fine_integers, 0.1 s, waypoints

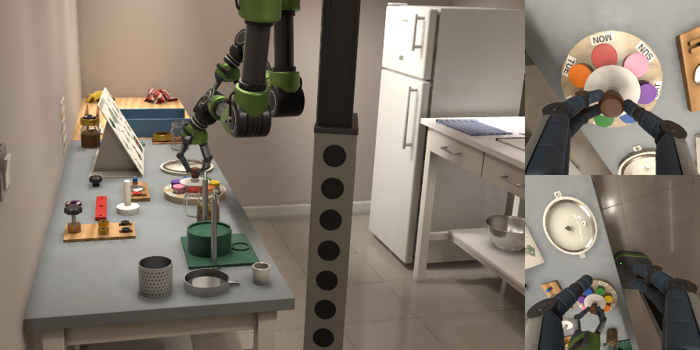R 276 -417 262, 0 0 -100, -98 -18 0, 56, tips 0 -37 145, 12 36 147, -12 36 146. L 336 -162 92, 0 0 -100, 99 -15 0, 25, tips 0 22 144, 12 -20 146, -12 -21 146. Base. Camera -129 1826 665, 12 -95 -28, -99 -13 3
27643,-41712,26244,-24100,20135,30,5589,0,-3693,14535,1152,3607,14674,-1151,3605,14645,33551,-16232,9155,23780,20529,-1,2522,0,2168,14393,1152,-2017,14596,-1152,-2111,14579,0,0,0

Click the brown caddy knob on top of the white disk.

27673,-41734,26218,-24143,20108,2,5542,0,-3621,14563,1151,3639,14678,-1152,3576,14720,33449,-16150,8033,23790,20546,13,1022,0,-1226,12698,1152,941,13234,-1151,752,13214,-40,-11,0
